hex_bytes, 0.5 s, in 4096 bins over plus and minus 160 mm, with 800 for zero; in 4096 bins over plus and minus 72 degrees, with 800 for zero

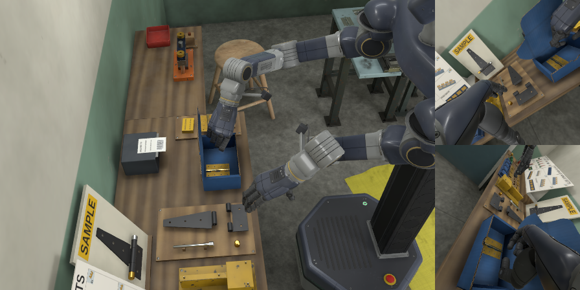R -38 1009 858, -22 97 4, -21 -1 -98, 9, tips 18 30 107, 18 64 108, 6 44 74, -10 41 65, -22 39 59. L 87 946 611, 0 100 0, 100 0 5, 96, tips 15 12 123, 21 -106 124, 4 -106 125, -13 -107 122, -28 -104 102. Base. Camera 1102, -4 76 65, 100 5 0

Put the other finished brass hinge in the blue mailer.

6E439880B8AC89CC42E938008008008008008008008008008007F28038008008008048017FF800800800000800800800800800800800800800800800800800800800800800800
